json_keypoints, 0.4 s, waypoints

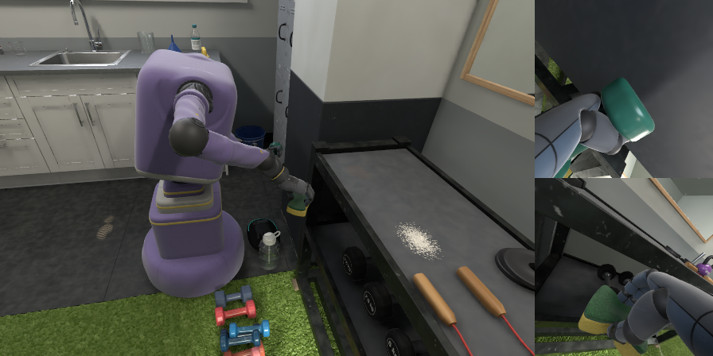R 445 -469 758, 18 3 -98, 86 -49 14, 33, tips 17 15 107, 26 63 107, 7 63 107. L 477 22 701, 54 -30 78, -69 37 62, 0, tips 17 -40 103, 26 -43 105, 7 -43 105. Camera 178 -1210 1380, 16 81 -56, 98 -18 2
{"right": {"points": [423.7, -473.2, 876.0, 422.1, -456.0, 754.3, 467.9, -481.9, 761.6], "thumb": [16.6, 14.6, 106.5], "index": [26.3, 63.3, 107.4], "middle": [7.2, 63.3, 107.4]}, "left": {"points": [411.4, 58.3, 606.6, 469.9, 25.9, 706.8, 483.6, 18.4, 694.3], "thumb": [16.8, -40.2, 102.9], "index": [26.3, -42.8, 104.6], "middle": [7.2, -42.8, 104.7]}}

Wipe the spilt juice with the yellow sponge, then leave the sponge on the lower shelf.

{"right": {"points": [448.5, -454.4, 784.4, 453.0, -441.2, 663.7, 486.5, -458.4, 669.0], "thumb": [17.3, 23.0, 105.5], "index": [26.3, 58.6, 106.4], "middle": [7.2, 58.6, 106.4]}, "left": {"points": [410.6, 56.7, 612.4, 471.2, 25.5, 711.6, 484.7, 17.9, 699.0], "thumb": [20.8, -64.9, 88.1], "index": [26.3, -25.8, 93.6], "middle": [7.2, -34.8, 100.6]}}
